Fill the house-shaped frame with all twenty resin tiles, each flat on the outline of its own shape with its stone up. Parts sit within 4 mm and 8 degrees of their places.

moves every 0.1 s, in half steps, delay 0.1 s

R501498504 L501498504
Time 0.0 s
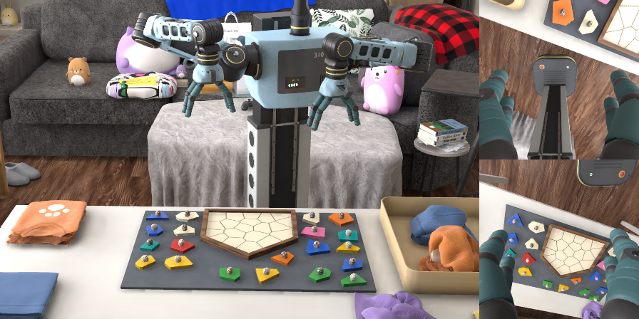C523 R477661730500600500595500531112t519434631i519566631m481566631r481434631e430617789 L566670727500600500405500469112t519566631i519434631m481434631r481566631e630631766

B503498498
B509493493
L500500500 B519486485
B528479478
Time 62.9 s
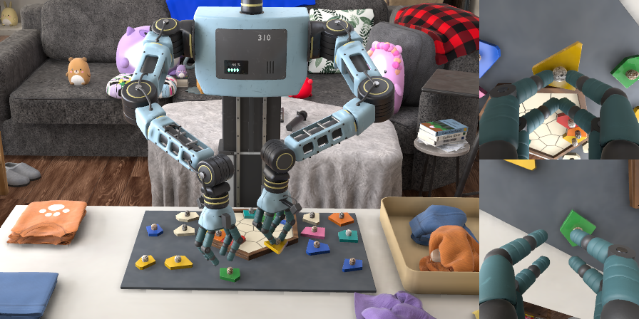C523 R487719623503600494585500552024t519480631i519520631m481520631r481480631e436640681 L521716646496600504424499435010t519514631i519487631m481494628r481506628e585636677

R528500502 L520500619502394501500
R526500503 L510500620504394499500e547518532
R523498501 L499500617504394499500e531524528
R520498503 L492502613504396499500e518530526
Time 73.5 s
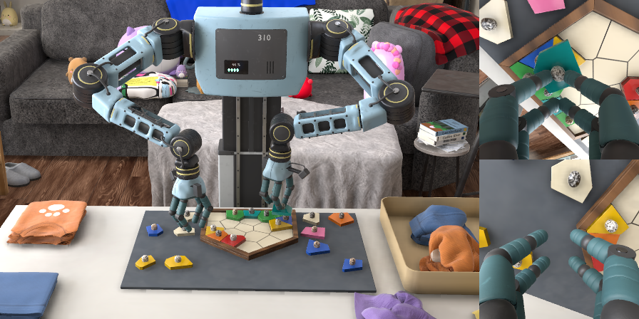C523 R466719664504600495582500557024t519480631i519520631m481520631r481481631e401634697 L522716692495600505438500422010t518512631i519486631m481494628r481506628e601642687

R437498433 L405498545500606500500e380500452
R437500433500496500500e496486499 L406498542500606500500
R439498435e499486496 L409498539500604500500
R443498440 L415498536501600502500
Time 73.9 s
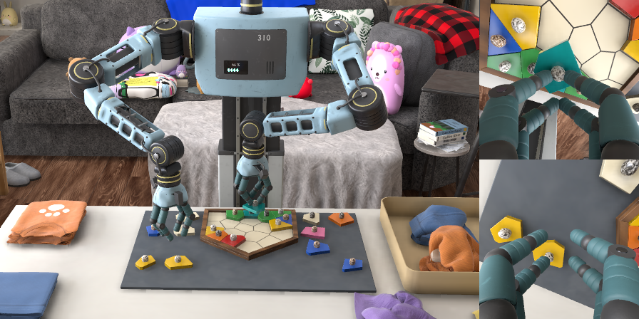C523 R455719652505600495581499558024t519480631i519520631m481520631r481481631e399632699 L506716699499600507404501473010t518512631i519486631m481494628r481506628e581643679

R449498446499498502500 L422498531501594502500
R455498453 L431498527501582502500
R463498459 L440500522501572502500
R471500467498498501500 L453506516499558502500
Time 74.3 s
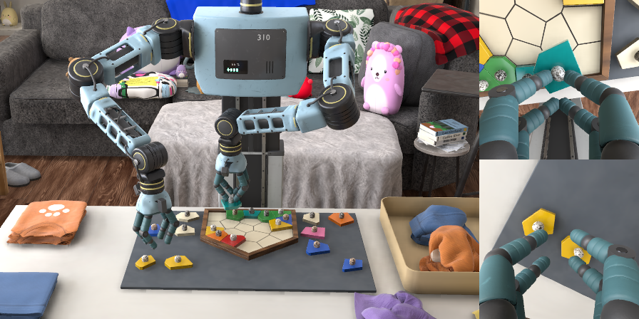C523 R446719643504600495581500559024t519480631i519520631m481520631r481481631e399630698 L492716704503600507403501526010t518512631i519486631m481494628r481506628e562641676

R478502473 L462516511499546502500
R484510482 L474524510499532502500
R488518489 L483526507500522500500
R494516495
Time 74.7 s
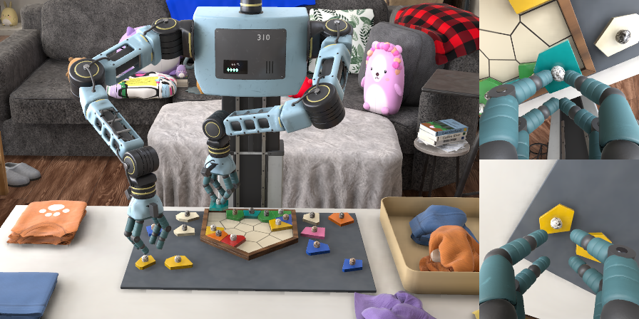C523 R442720638504600494580500560024t519480631i519520631m481520631r481481631e400631697 L486719706504600506413501550010t518512631i519486631m481494628r481506628e553641678

L499508502
hold
hold
hold
hold
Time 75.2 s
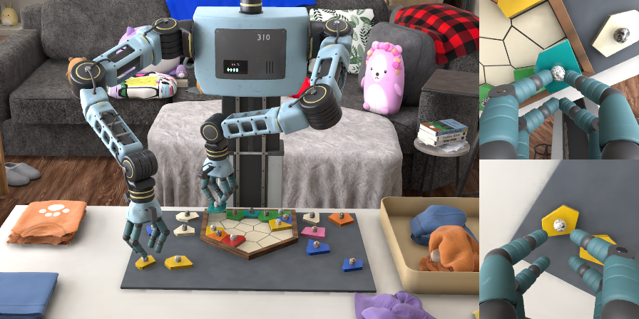C523 R441722637504600494580500560024t519480631i519520631m481520631r481481631e401632697 L485721706504600506415501553010t518512631i519486631m481494628r481506628e551642679

hold
R504498501 L502500501
hold
hold
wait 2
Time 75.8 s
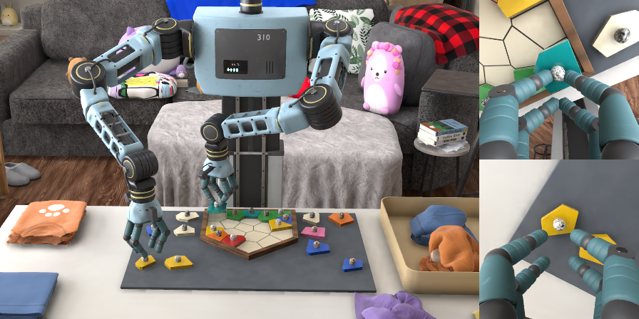C523 R441722637504600494580500560024t519480631i519520631m481520631r481481631e401632697 L485721706504600506415501553010t518512631i519486631m481494628r481506628e551642679

R503512503 L501512502500490500500
R505524503 L499526502500482500500
R504534501 L499534502
R502532501 L499532502
R502524501 L500524506
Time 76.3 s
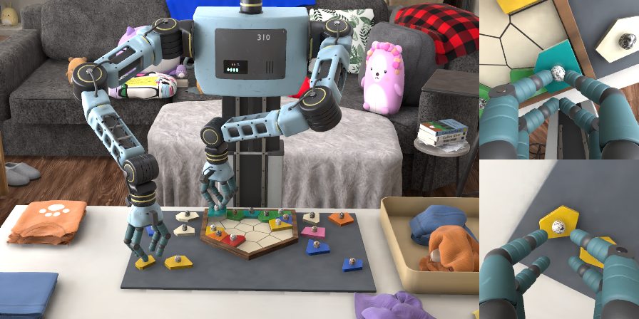C523 R442726637504600494580500560024t519480631i519520631m481520631r481481631e402633696 L485724706504600506412501547010t518512631i519486631m481494628r481506628e551644680

R501516502 L501514512
hold
L502502508
hold
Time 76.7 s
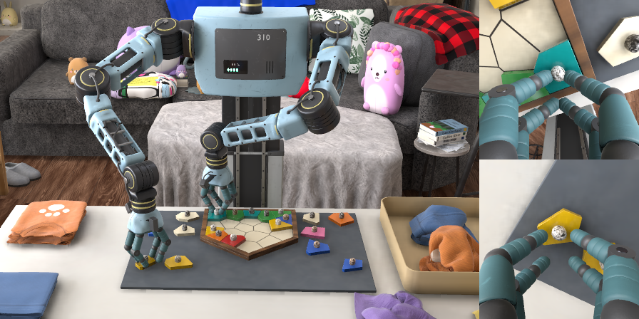C523 R441729637504600494580500560024t519480631i519520631m481520631r481481631e403635696 L485728707504600506411501546010t518512630i519486631m481494628r481506628e550646681

hold
R503500503t500504500i500495500m500495500r500505500 Lt500492497i500512495m500506497r500494497
Lt500497499i500504499m500502499r500498499
R503500503t500504500i500495500m500495500 Lt500501500i500499500m500499500r500501500
Rt500504500i500495500m500495500r500505500 Lt500503500i500497500m500497500r500503500
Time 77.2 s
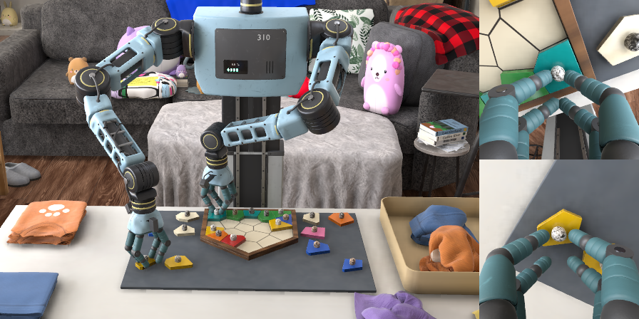C523 R442730637504600494580500560018t519483631i519517631m481517631r481483631e403635696 L485728707504600506411501546010t518512631i519485631m481494628r481506628e550646681

Rt500504500i500495500m500496500r500504500 Lt500505500i500495500m500495500r500505500
Rt500501500i500499500m500499500r500501500 L502496501t500507500i500494500m500491501r500509501
Rt500504498i500493497m500495497r500505497 L502478501t500507500i500494500m500490502r500509502
R501496502t500508496i500487494m500489495r500511495 L502458501500498500500i500497500m500492502r500508502
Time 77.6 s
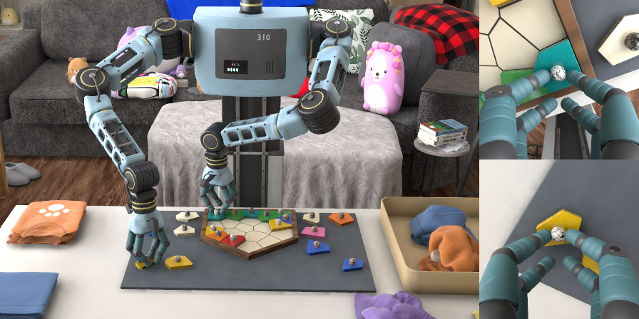C523 R442730637504600494580500560013t519485631i519515632m481512631r481488631e403635696 L485728707504600506411501546020t518517631i519481631m481489628r481511628e550646681

R502478501t500510496i500484493m500486494r500514494 L511450501t500501500i500501500m500495502r500505502
R503454503r500510495 L521456500m500497501
R509438508500504500500i500484493r500508496e482468503 L540470501500498500500r500502501
R519434515500510500500 L561486501
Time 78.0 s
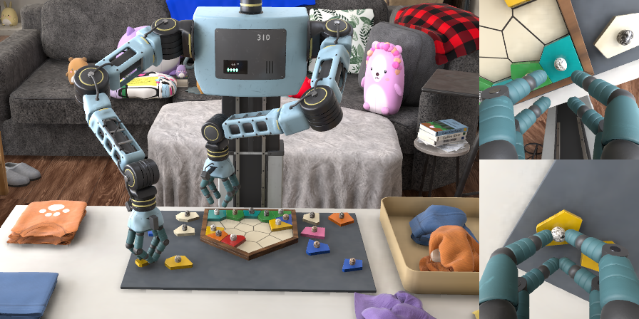C523 R442727637504600494580500560011t519486630i519513631m481506628r481494628e402634696 L486721707504600506411501545025t518521631i519479631m481481631r481519631e552643679

R536446529500520500500 L588496501500496500500
R554462542500530500500 L611498501500494500500
R576478561502544499500 L631498499500494500500
R593490575502554499500 L644500501500494500500
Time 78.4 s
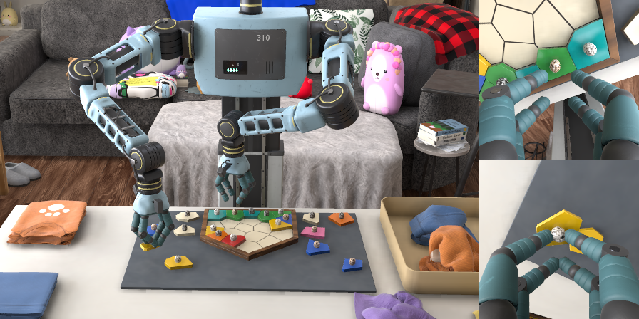C523 R446718641503600493586500552011t519486630i519513631m481506628r481494628e399630697 L498719707503600506410500543024t518520631i519480631m481481631r481520631e564640676

R607496587502562499500 L650500500502492499500
R614498596500566500500 L651500502502492499500
R617498601500570500500 L652500501501492498500
R618500603499570498500 L651500502499492498500e653460567
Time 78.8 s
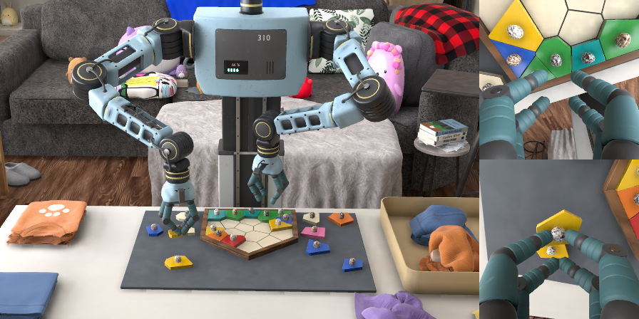C523 R463716654501600493598500521011t519486630i519513631m481506628r481494628e402633695 L523719706502600506408500539024t518520631i519480631m481481631r481520631e587635677

R618500603499572498500 L651500502499492498500e665474608
R618498603501570498500 L649500502500492500500e665484649
R615498602501570498500 L645500503e646480670
R610498597499566498500 L636500502499494498500e611470665
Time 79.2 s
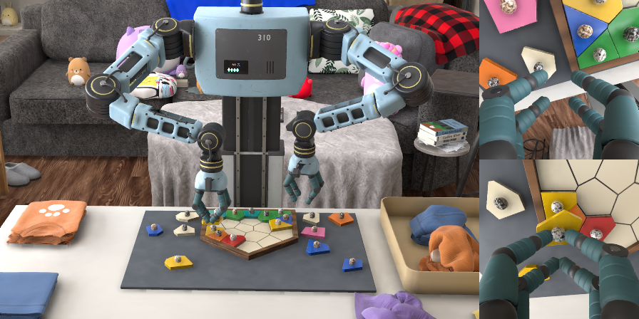C523 R483717672498600493598500480011t519486630i519513631m481506628r481494628e412641691 L548719706501600506406499535024t518520631i519480631m481481631r481520631e615630693

R594508585499558498500 L615502502e575468641
R575516572499548498500 L594506500499496496500
R553524551499534498500 L565512500501496498500
R534526536500522500500e540526503 L542518500
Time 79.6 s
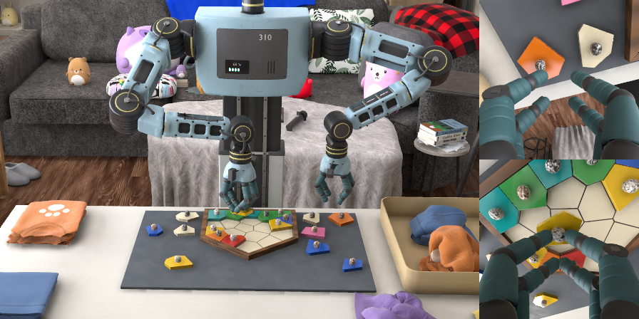C523 R500718686496600494585500447011t519486630i519513631m481506628r481494628e426651689 L568719706501600506405499533024t518520631i519480631m481481631r481520631e631625719

R518518518 L521516500
R507510510
R501502504
R499500502501500498500 L499500502
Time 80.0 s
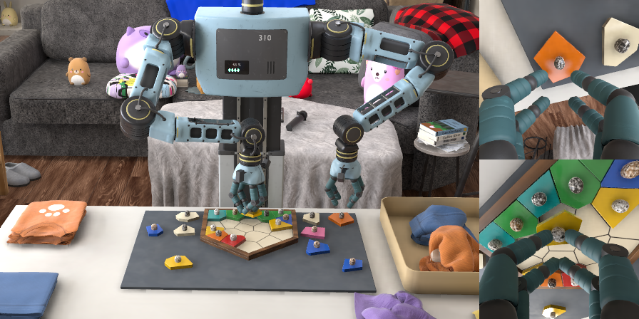C523 R505721691495600494580500439011t519486630i519513631m481506628r481494628e432654690 L574722706502600507405499531024t518520631i519480631m481481631r481520631e632624723

hold
hold
hold
hold
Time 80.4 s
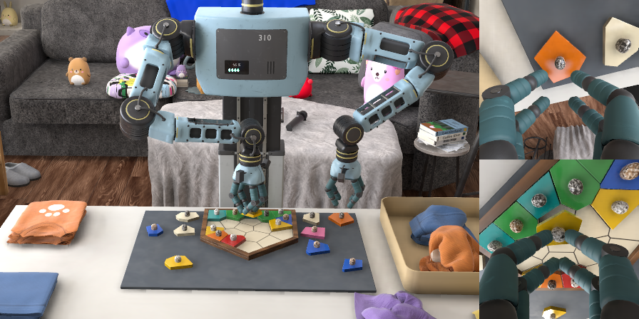C523 R505721691496600495580500439011t519486630i519513631m481506628r481494628e431654690 L574722706502600507405499531024t518520631i519480631m481481631r481520631e632624723

R497500503
R494500502 L494498502
hold
hold
hold
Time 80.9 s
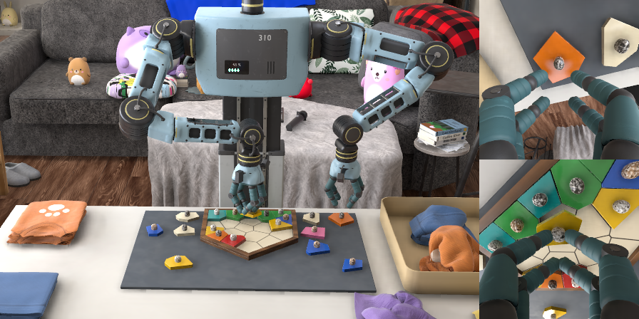C523 R504721691496600495580500439011t519486630i519513631m481506628r481494628e431654690 L574722706502600507405499531024t518520631i519480631m481481631r481520631e632624723

hold
R501512502498496501500 L498514501498500499500
R501524502498490501500 L498528501
R500532500 L498536501
R500530500498494501500 L498532501
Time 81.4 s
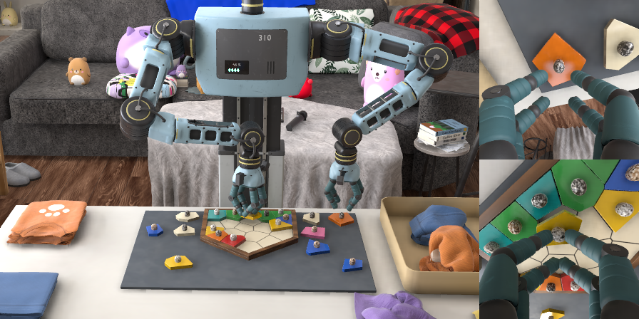C523 R504724691496600494581500442011t519486630i519513631m481506628r481494628e431654690 L574725706502600506405500531024t518520631i519480631m481481631r481520631e632625721

R499524504 L498524501
R500516508 L499516502
L499508502
hold
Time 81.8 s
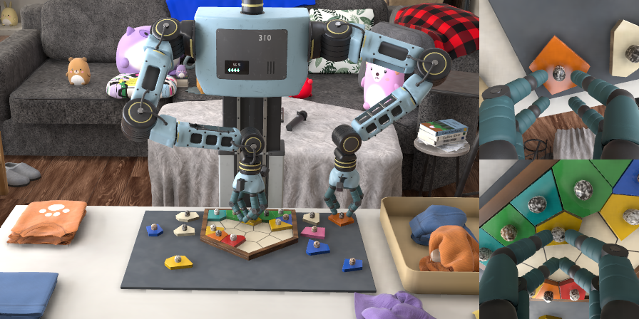C523 R505728691496600493582499443011t519486630i519513631m481506628r481494628e432656691 L574729706502600506405500531024t518520631i519480631m481481631r481520631e630627719

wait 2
Rt500505498i500492497m500496498r500504498 L498500501t500491500i500505500m500504500r500495500
Rt500501500i500501500m500499500r500499500 L498502501
Rt500498500i500502500m500502500r500498500 Lt500496500m500504500r500495500
Rt500496500i500504500m500504500r500496500 Lt500497500i500505500m500504500r500495500
